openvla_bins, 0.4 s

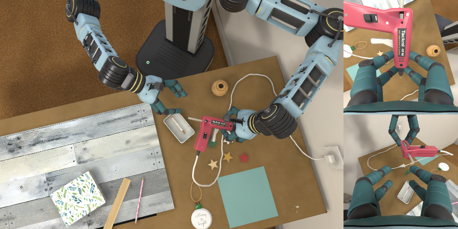R 17 -38 818, 80 36 47, -32 93 -16, 37, tips 19 -27 131, 19 26 131, -19 27 131, -19 -27 131. L 189 38 840, -32 10 94, 17 -97 16, 26, tips 19 23 130, 19 -19 131, -19 -12 130, -19 14 130. Camera 1085, 0 -17 -99

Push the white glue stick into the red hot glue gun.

88 107 139 127 131 146 91 128 128 128 128 128 128 128 128 128 128 128 128 137 153 111 133 126 71 25 128 128 128 128 128 128 128 127 129 128 129 128
